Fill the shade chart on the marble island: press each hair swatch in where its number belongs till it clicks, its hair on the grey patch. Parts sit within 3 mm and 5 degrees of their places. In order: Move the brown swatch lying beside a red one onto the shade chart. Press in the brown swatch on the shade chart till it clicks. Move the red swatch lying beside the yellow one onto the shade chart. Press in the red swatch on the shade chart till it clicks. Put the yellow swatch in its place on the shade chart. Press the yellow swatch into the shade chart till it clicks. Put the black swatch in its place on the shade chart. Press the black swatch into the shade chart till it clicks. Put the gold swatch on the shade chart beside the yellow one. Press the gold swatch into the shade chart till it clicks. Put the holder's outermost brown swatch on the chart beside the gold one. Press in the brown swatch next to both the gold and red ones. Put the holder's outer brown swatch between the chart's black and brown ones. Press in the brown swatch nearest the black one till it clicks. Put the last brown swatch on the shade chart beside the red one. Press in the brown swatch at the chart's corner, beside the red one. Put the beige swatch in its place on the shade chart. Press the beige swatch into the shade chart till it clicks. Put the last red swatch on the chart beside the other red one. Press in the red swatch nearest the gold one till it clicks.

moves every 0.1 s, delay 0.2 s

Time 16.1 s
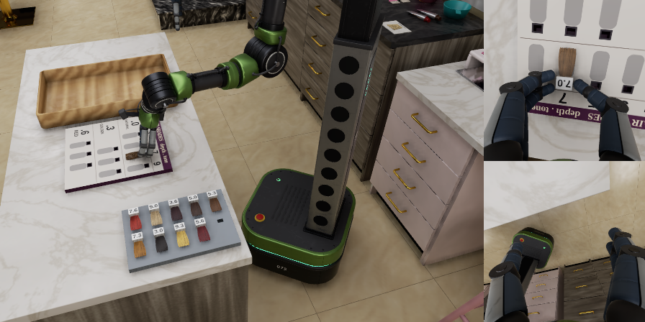C541 R427682688498600500490500600126t500425646i512574647m488574647e505617670 L421697492474595482469510595028t500523645i512478646m488478646e513644533

L489498512508503502500t500501501
L492502510507502502500t500501501
L496506505
L500508502t500501500i500499500
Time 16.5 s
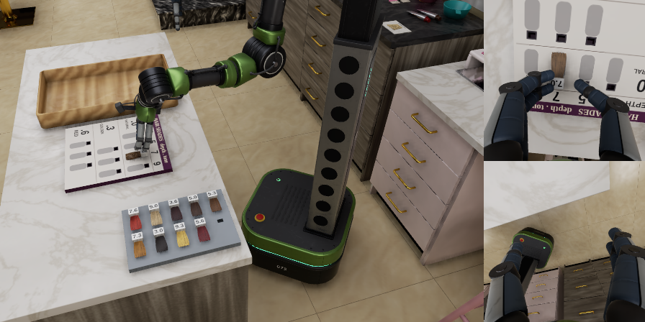C541 R427682688498600500490500600126t500425646i512574647m488574647e505617670 L418693495472595488471503596030t500524645i512477646m488476646e511644532

L501510501m500500501
L501513501
L501515501
L501516502m500499503
